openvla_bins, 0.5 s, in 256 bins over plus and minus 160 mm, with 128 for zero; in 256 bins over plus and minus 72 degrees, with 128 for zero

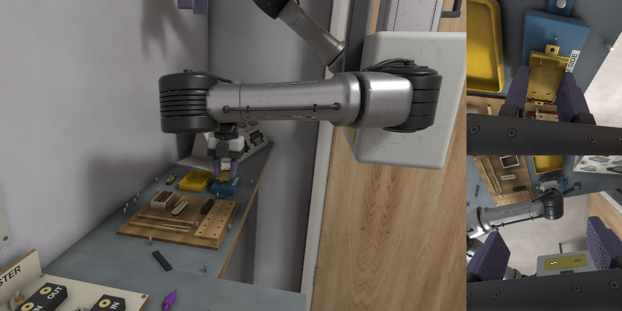R -98 -371 786, -3 95 31, 22 -30 93, 94. L -23 46 913, -3 95 31, 97 10 -21, 35. Base. Camera 381, 3 -95 -31

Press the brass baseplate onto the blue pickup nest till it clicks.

128 128 128 128 128 128 255 130 130 133 128 128 128 89 128 128 128
